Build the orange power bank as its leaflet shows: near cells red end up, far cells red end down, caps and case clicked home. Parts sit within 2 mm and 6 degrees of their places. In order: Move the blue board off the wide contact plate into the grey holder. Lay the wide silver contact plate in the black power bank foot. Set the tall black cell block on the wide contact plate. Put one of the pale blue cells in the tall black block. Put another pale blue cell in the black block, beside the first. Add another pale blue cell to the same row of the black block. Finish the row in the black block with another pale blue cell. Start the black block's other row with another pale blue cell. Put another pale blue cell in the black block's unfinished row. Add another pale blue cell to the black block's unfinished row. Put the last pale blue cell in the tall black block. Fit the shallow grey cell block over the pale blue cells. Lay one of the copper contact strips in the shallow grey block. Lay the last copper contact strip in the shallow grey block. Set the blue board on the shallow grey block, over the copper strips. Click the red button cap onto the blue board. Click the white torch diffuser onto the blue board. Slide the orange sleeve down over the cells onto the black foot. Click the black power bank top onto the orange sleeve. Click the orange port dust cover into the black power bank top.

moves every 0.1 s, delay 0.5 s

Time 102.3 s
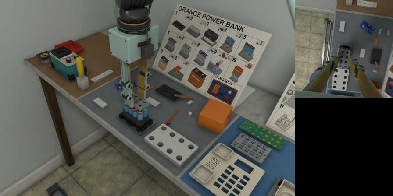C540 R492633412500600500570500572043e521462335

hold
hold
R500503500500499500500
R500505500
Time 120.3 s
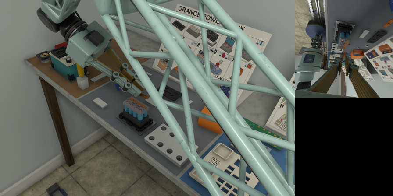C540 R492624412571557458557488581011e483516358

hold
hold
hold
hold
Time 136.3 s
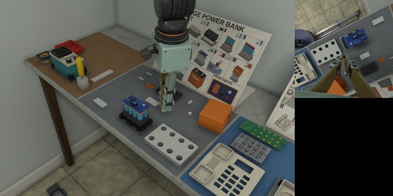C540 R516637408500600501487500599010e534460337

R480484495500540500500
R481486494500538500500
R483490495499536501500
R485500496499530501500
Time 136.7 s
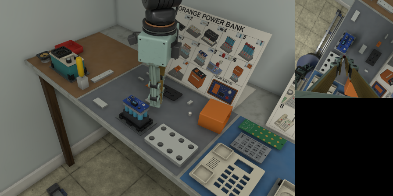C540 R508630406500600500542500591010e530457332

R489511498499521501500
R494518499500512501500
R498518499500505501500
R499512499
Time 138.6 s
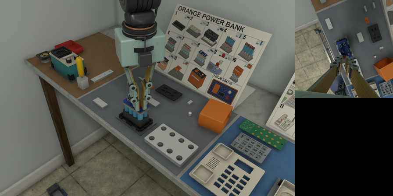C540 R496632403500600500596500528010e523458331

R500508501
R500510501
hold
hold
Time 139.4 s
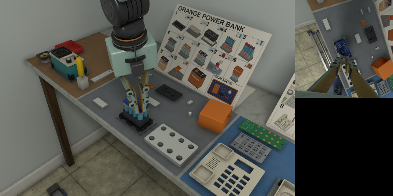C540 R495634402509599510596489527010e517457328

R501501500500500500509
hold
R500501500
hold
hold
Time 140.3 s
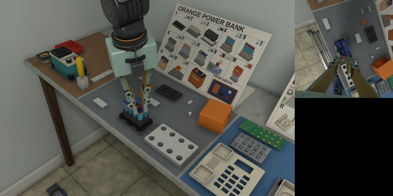C540 R495634402509599509596489527019e517457328

R501487500
R504479501
R510479505499501500503
R520488510498502501500
R531502514498504502500
R540516519498505502500
R545523521497505503500
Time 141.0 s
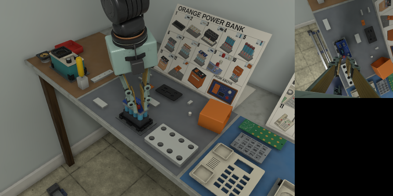C540 R496632402509599509596489527019e518456327

R547528523497505503500
R548528522498505502500
R547527522499506502500
R546527521499505502500
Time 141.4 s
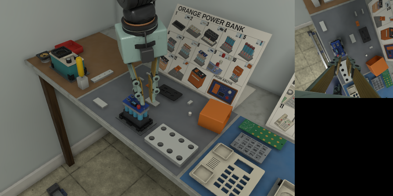C540 R503627406508599508596491525022e524454327

R539524518499504502500
R530520514500504501500
R519514508
R509508504
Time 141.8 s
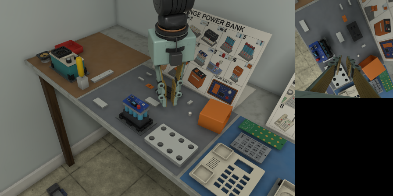C540 R523637414504600502598496518022e536462339

R502504501501500499500
hold
R500500500
hold
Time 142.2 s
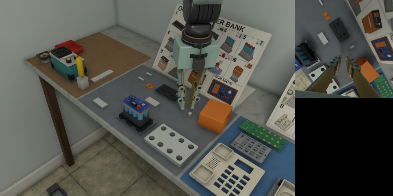C540 R539648422500600499599500511022e547470350

hold
hold
hold
R500504500
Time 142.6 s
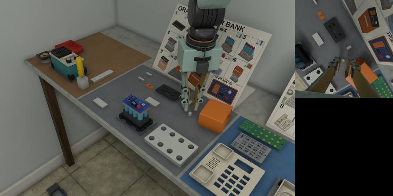C540 R542650423500600500599500510022e549472351

R500507500
R500511500
R500510500
R500508500
R500505500
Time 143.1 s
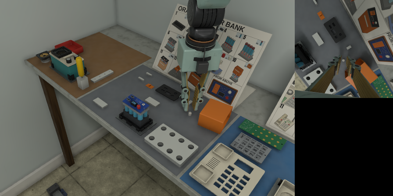C540 R542650423500600500599500510022e548472351

hold
hold
R500500500500500500477
hold
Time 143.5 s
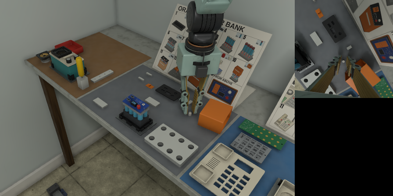C540 R542654423500600500599500510022e548474353

hold
hold
hold
hold
hold
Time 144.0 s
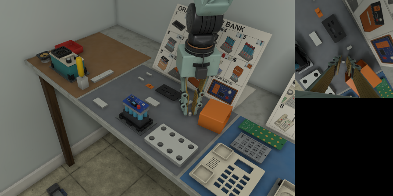C540 R542655423500600500599500510022e548475354

hold
R499495500
R497490499500501500500
R490482497501505500500
R480477494502509500500
R466472490503513499500
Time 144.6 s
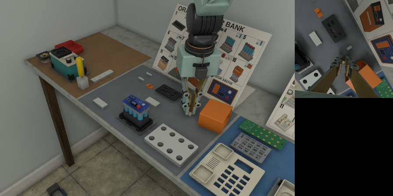C540 R542655423500600500599500510011e548475354

R456471487503517498500
R449471485503520498500
R447471484503521498500
R448473484502521499500
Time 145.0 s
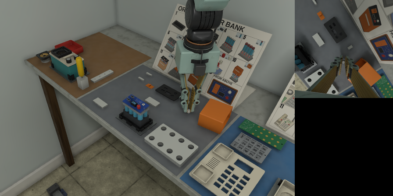C540 R539650422500600501600500506010e547472351

R452476486502520499500
R462485490502516499500
R473494493501511500500
R486501496500506501500
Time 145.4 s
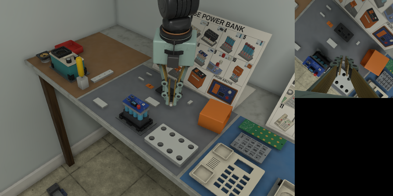C540 R520638417504600506598497480010e536463340

R494505498
hold
hold
R501500500500500500500
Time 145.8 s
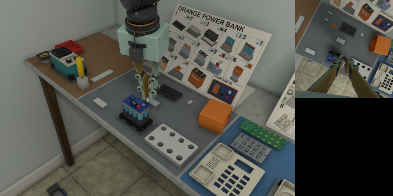C540 R502629412509599509589496455010e523457331

hold
hold
hold
hold
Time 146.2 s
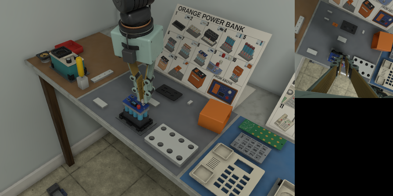C540 R499630411508599509588497452010e521458331

R500502500
R500504500
R500505500
R501505500500500501500
R502504502496500505500
R503505503491500509500
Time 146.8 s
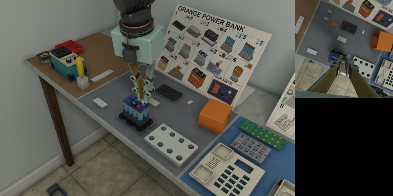C540 R499630411508599509588497452010e521458331

R503505504487500512500
R502505504487500513500
R501506503492500509500
R499508501
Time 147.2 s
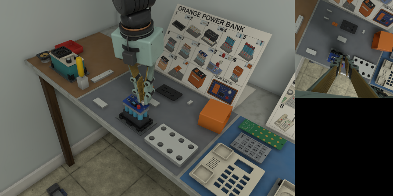C540 R500632411508599508588497452010e521459332

R498509499500500501500
R499510500
hold
hold
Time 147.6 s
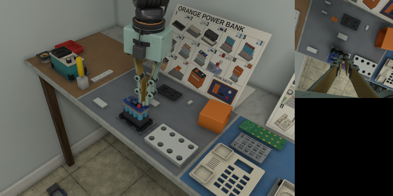C540 R501634412495600494588501452010e528464339

R499506500
R500502500
R500501500
R500501500501500499510
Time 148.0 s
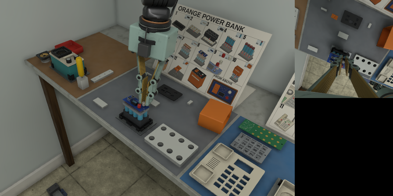C540 R501634412491599491588504452010e530465342

R500502500500500500509
R499502499500500500500
hold
R499501500
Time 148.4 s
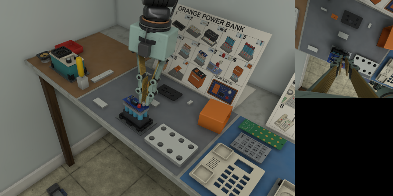C540 R501634412491599491588504452010e530465341

hold
hold
hold
hold
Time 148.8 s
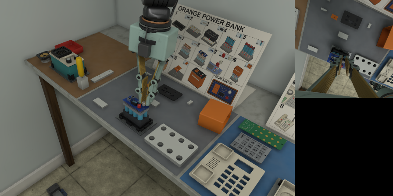C540 R501634412491599491588504452019e530465341

R500495500
R501488500500501500500
R508483499499505502500
R516483499498511505540
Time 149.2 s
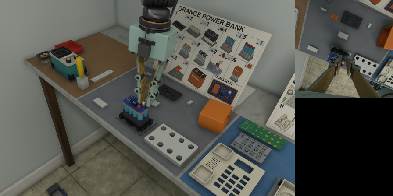C540 R501634412491599491588504452020e530465341

R530489498496520509540
R541495497495528513540
R550503498494534515540
R553507498493537515540
R554508498494538515540
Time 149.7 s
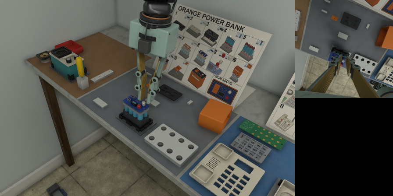C540 R502630412490599492586504450020e531462339

R555509497494538514540
R555508497495538512540
R554509498495538511527
R554508497495537509500
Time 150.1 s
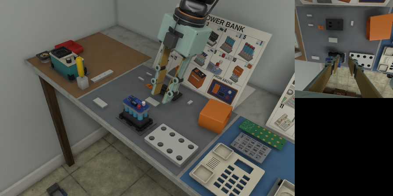C540 R517628411472596493561512422046e549459338

R553509497495535508500
R545509497495530506500
R535509498497523504500
R520507499498514501500
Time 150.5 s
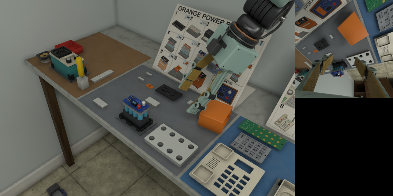C540 R540631410453588507507512401103e572459338

R510505500499507500500
hold
hold
hold
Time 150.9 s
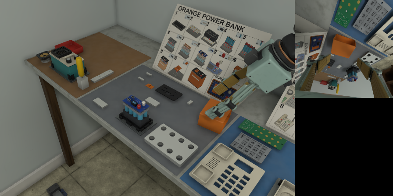C540 R561635408449582526457502410116e590460336

hold
hold
R500500499
hold
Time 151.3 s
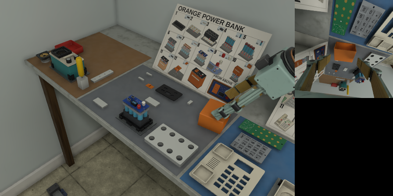C540 R567637408451581532445500417116e594460336

hold
hold
R500505500
R500509501
R501515501
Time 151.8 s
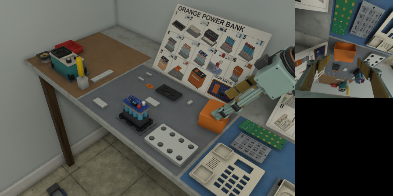C540 R567637408452582532445500416116e593460335

R501518501500501500500
R501520500
R500520500
R500518500
R500516500
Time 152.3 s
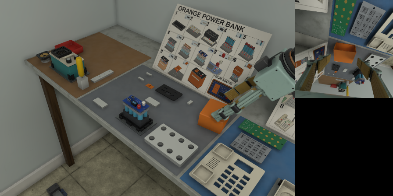C540 R567639408452582531445500416116e594461337

R500511500
R500506500
hold
hold
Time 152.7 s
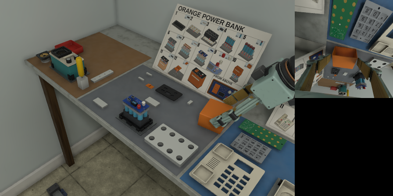C540 R567647408452582532445500417116e595467342

hold
R500500500500500500467
hold
hold
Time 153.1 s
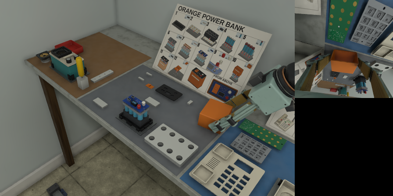C540 R567652408452582532445500417116e597471345

hold
hold
hold
hold
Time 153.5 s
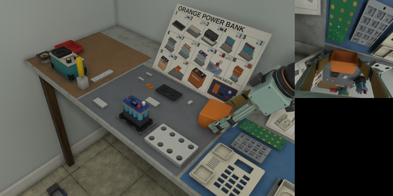C540 R567652408452582532445500417110e596471345

hold
R499497500501499500500
R498494500502496499500
R493489500505490499500
R487486501508483499500
R481484501513476499500
R477483502517470500500
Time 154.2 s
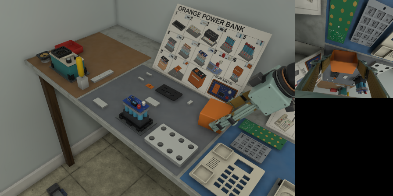C540 R567652408452582532445500417099e597471346

R475484502520466500500
R474484502521465501500
R474485502522465502500
R474484502523466502500
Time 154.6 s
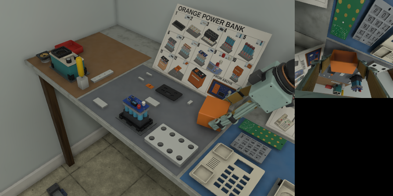C540 R564648409449581531457507410099e595469344

R474485502523466503500
R474485501524466503500
R474485502524466504500
R474484501525467505500
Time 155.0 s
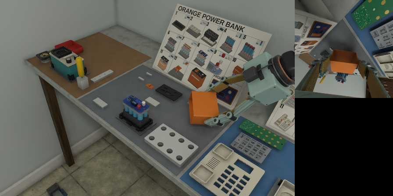C540 R554641409438575525502533406099e593469345

R474485502525467505500
R474485502526467506500
R474485502526467507500
R474485502526467508500
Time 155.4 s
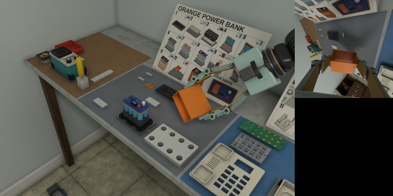C540 R543635410428568515544561434099e591471348

R473485502526467508500
R474485502526467509500
R474484501526468510500
R474485501525468511500
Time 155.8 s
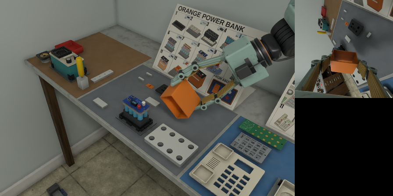C540 R532628411421561501561578487099e586475352

R473485501525467511500
R474485502525467512500
R476486502522469512500
R479488502519473511500
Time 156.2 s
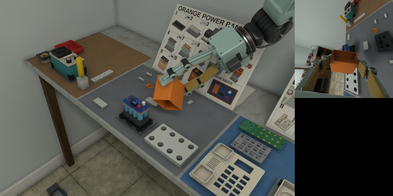C540 R522622412420557483545577546099e579479356

R484492501513481509500
R490494500508488507500
R495497500504495504500
hold
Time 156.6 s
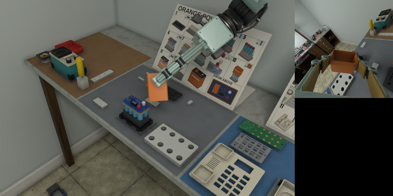C540 R511615412424555466502555583099e569483360

hold
R501500500500500500500
R500500500
hold
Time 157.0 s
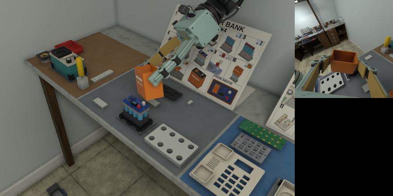C540 R504611413430555455470535589099e562486363

hold
hold
R498499500502497501500
R494499500505492503500
